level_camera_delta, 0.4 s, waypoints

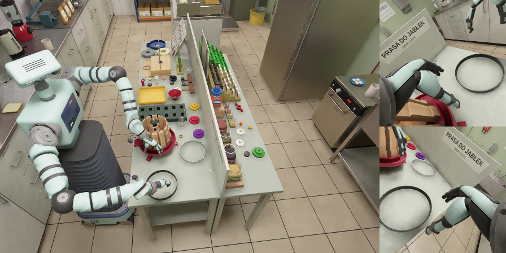R -155 1059 533, -10 97 20, 88 0 47, 76, tips 12 -5 104, 17 84 105, 3 83 105. L -215 1055 752, -2 98 -22, -99 1 16, 76, tips 13 5 105, 18 -83 105, 3 -83 105. Base. Camera 1221, 0 74 67, 100 0 0

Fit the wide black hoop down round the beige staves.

R523583504511518504500t500500500i500500500m500500500 L510576476489449499500t500500500i500500500m500500500 B500500500
